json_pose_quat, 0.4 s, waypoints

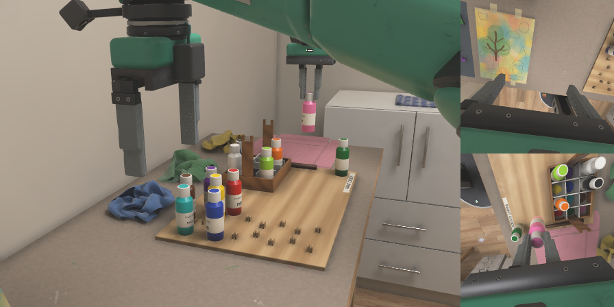R 490 -266 1049, -1 0 -100, 100 1 -1, 22. L 510 407 1099, 0 0 -100, 0 -100 0, 110. Base. Camera 264 827 1242, 35 -89 -30, -93 -37 -1
{"right": {"position": [0.490, -0.266, 1.049], "rotation": [0.003, -0.704, -0.711, 0.001], "gripper": 0.022}, "left": {"position": [0.510, 0.407, 1.099], "rotation": [0.000, 1.000, 0.000, -0.001], "gripper": 0.110}, "base": [0.000, 0.000, 0.000]}

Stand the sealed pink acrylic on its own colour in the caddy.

{"right": {"position": [0.630, -0.282, 1.068], "rotation": [-0.001, -0.704, -0.711, 0.000], "gripper": 0.014}, "left": {"position": [0.510, 0.408, 1.099], "rotation": [0.001, 1.000, 0.000, -0.001]}}
